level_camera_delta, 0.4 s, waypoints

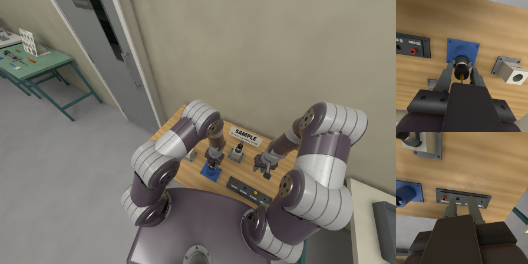R 334 708 279, 0 100 0, 98 0 -19, 30. L 87 742 330, -1 100 -1, -84 0 54, 44. Base. Camera 879, 0 79 61, 100 0 0

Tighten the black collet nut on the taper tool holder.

R500500500 L500500501500430500500 B500500500
